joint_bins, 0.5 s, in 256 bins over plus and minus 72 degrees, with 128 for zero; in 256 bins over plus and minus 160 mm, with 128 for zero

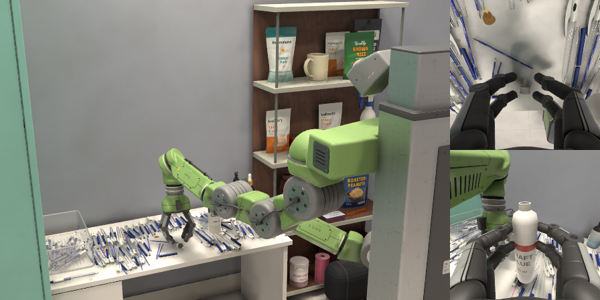R joints -48 -1 48 64 130 40 -64, 599 248 160, 89 45 -9, 45 -89 1, 34, tips 19 -24 146, 18 26 146, -18 25 146, -18 -24 146. L joints 16 52 24 27 54 -144 124, 632 371 34, -14 1 -99, -9 -100 0, 28, tips 18 22 146, 18 -21 146, -18 -22 147, -18 22 146. Torso joints 172. Camera -1031 901 867, 88 -37 -29, -39 -92 -1

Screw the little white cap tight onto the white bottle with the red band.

128 128 128 128 128 128 128 39 128 128 128 128 128 128 128 128 128 128 128 128 127 136 116 124 122 133 124 59 128 128 128 128 128 128 128 128 128 128 128 128 128
